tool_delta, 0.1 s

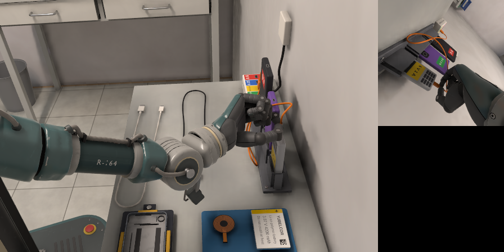R 146 448 550, 100 -1 -1, 1 0 100, 0, tips 18 39 105, 20 52 107, 7 43 68, -10 40 61, -21 39 55. Base. Camera 597, -4 63 78, 100 6 0

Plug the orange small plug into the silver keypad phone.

R502500499500500500500t502517489i503483488m500500498r500500498l500500498 B500500500
